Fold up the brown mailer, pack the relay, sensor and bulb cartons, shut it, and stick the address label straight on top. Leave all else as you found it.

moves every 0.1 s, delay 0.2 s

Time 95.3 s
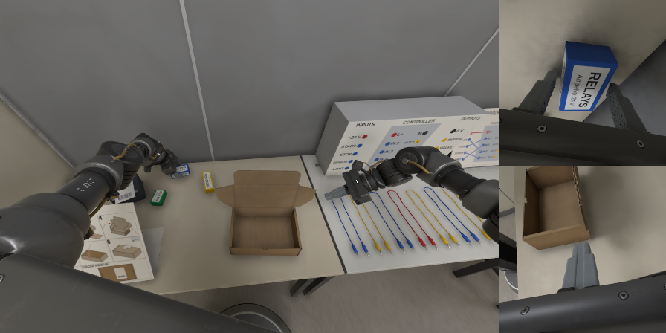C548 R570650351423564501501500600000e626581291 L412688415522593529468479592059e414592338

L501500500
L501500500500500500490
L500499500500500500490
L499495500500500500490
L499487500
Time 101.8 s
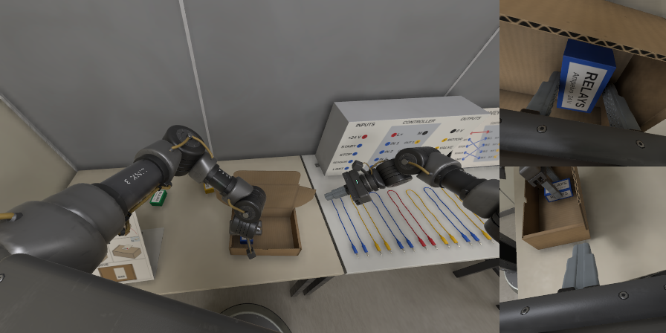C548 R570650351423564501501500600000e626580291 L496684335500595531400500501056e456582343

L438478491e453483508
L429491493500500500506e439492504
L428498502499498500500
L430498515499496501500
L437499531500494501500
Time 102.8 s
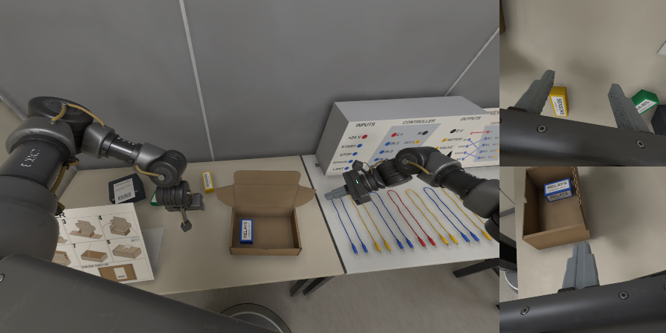C548 R570650351423564501501500600000e627580291 L444665350497595531400500490072e396563340

L515506571501492500500
L519513566500492500500
L518515553500493500500
L515513540501495500500
L509508521
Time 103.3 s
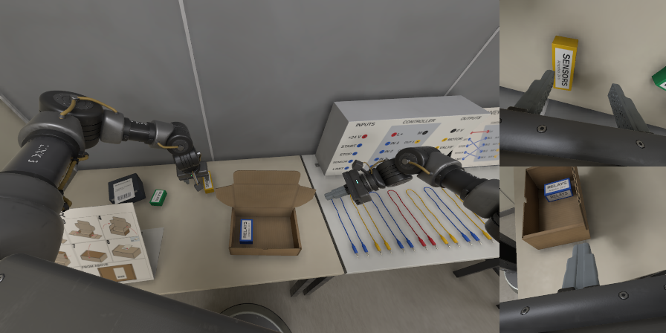C548 R569650351423564501501500600000e626580291 L445667386492595530403500476072e406563344

hold
hold
L502500498
hold
L502510500
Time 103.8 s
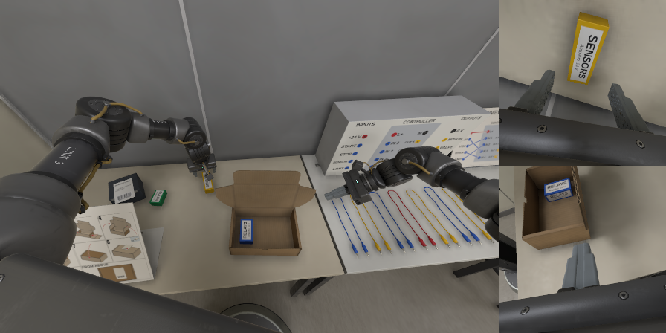C548 R569650351423564501501500600000e626580291 L449670396491595530404500472072e416567346

L501528500
L500541501
L499544505
L498534506
L498517503
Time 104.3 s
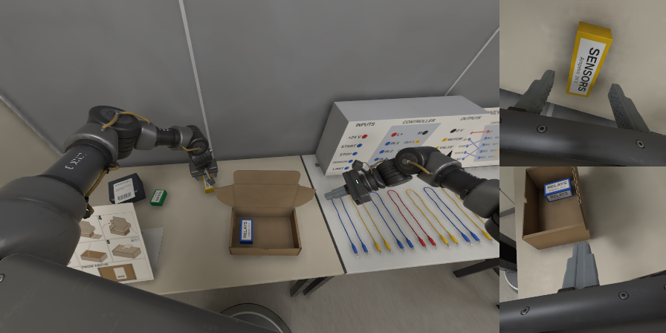C548 R569650351423564501501500600000e626580291 L449680397491595530404500472072e419574346

L499503501
hold
L500500500500500500472
L500500500
hold
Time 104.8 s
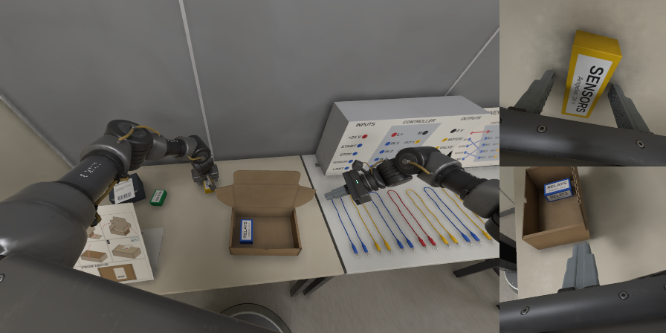C548 R569650351423564501501500600000e626580291 L449689398491595530404500472072e423581345

hold
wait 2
L500500500500500500460
L500500500500499500460
L500494500500500500460
L500485500500500500460e496486503
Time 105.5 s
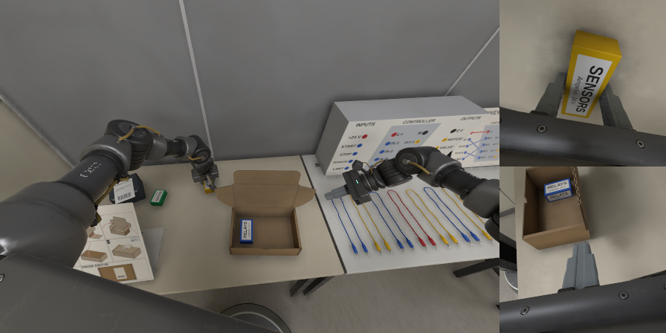C548 R569650351423564501501500600000e626580291 L449689398491595530404500472044e423581344

L500472499500500500490
L500458495500500500490
L500460494500500500490
L500478497
hold
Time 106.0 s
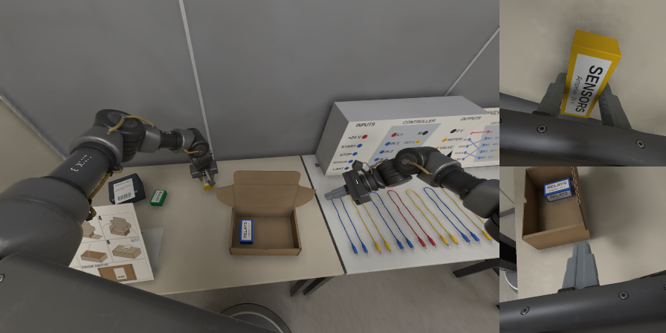C548 R569650351423564501501500600000e626580291 L449678397491595530404500472041e419572346

hold
hold
hold
hold
hold
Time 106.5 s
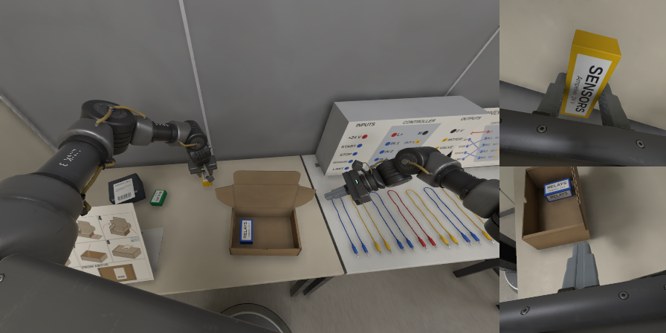C548 R569650351423564501501500600000e626580291 L449673397491595530404500472041e417569346

L494495474500502500500
L489490448500503500500
L486487435500504500500e459485489
L485487433500504500500e465486489
L487488434499505500500
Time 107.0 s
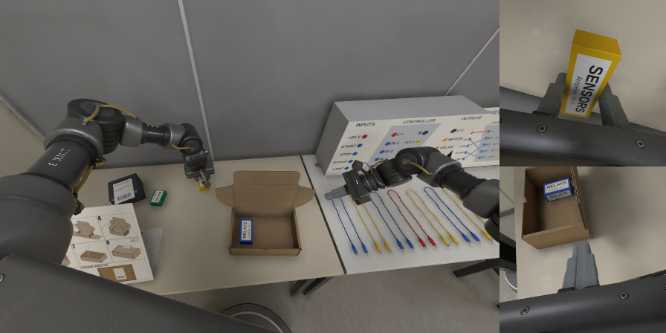C548 R569650350423564501501500600000e626580290 L446671386491595530403500474041e408567344

L491489436499505500500
L505491438499504500500
L520494440500504500500
L537497446500505500500e554508520
L547500452499505501500e577510524
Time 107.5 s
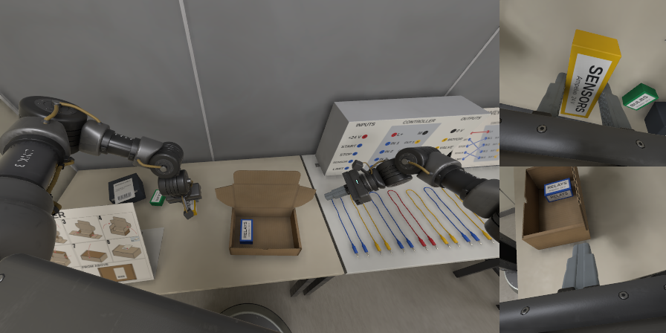C548 R570650351423564501501500600000e627580291 L443665353494595531402500482041e396563339

L556500464499505501500e591508520
L562499476500504501500e598498514
L564498490500504500500e587490504
L566498500500504500500e569491498
L567499505500505500500e555495495
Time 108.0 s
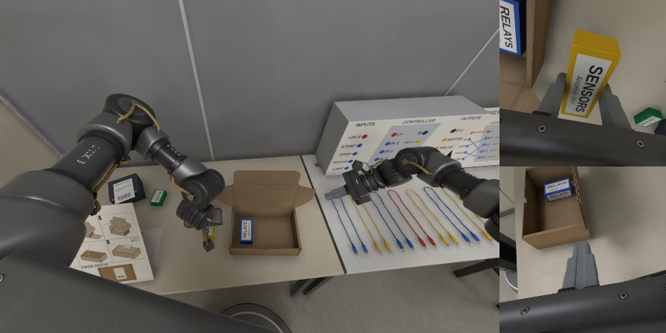C548 R569650351423564501501500600000e626580291 L467664332497595531401500490041e434566349

L568498507500505500500
L567501507500505499500
L563507506500504499500
L546528504500503499500
L526547502
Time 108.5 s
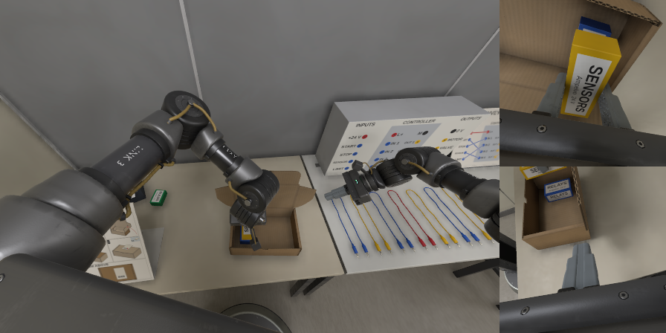C548 R569650351423564501501500600000e626580291 L502664334499595531400499498041e464564345

L509551501
L500541501
L497529500
L498518500501501500510
L499509500501500500507
